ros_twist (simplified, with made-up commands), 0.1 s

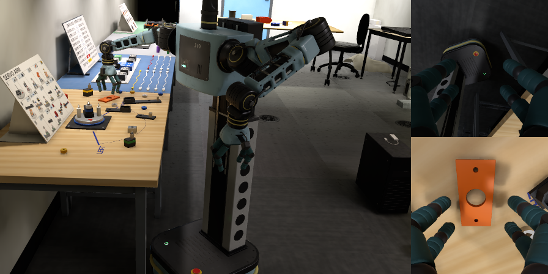R 139 -707 55, 1 1 -100, -43 90 1, 66, tips 19 -41 131, 19 41 131, -19 41 131, -19 -41 131. L 279 436 137, -6 -17 -98, 94 -34 0, 54, tips 19 35 131, 19 -35 131, -19 -35 131, -19 35 131. Base. Camera 1052 1287 674, -58 -73 -37, -80 60 6

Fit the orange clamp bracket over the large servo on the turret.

right_twist: {linear: {x: 0.000, y: 0.000, z: 0.000}, angular: {x: 0.00, y: 0.00, z: 0.00}}
right_gripper: {position: 0.066}
right_thumb: {thumb_x: 0.000, thumb_y: 0.000, thumb_z: 0.000}
right_index: {index_x: 0.000, index_y: 0.000, index_z: 0.000}
right_middle: {middle_x: 0.000, middle_y: 0.000, middle_z: 0.000}
right_ring: {ring_x: 0.000, ring_y: 0.000, ring_z: 0.000}
left_twist: {linear: {x: 0.000, y: 0.000, z: 0.000}, angular: {x: 0.00, y: 0.00, z: 0.00}}
left_gripper: {position: 0.054}
left_thumb: {thumb_x: 0.000, thumb_y: 0.000, thumb_z: 0.000}
left_index: {index_x: 0.000, index_y: 0.000, index_z: 0.000}
left_middle: {middle_x: 0.000, middle_y: 0.000, middle_z: 0.000}
left_ring: {ring_x: 0.000, ring_y: 0.000, ring_z: 0.000}
cmd_vel: {linear: {x: 0.000, y: 0.000}, angular: {z: 0.00}}
